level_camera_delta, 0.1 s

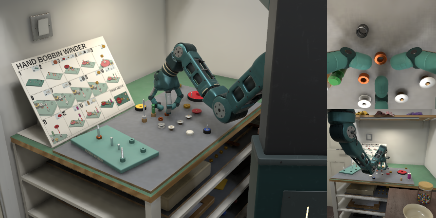R 1 637 1421, 0 100 0, 92 0 -40, 27, tips 0 -22 136, 19 11 136, -19 11 136. Base. Camera 664, -1 40 91, 100 2 0

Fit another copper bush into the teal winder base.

R499507500500500500499t500500500i500500500m500500500 B500500500
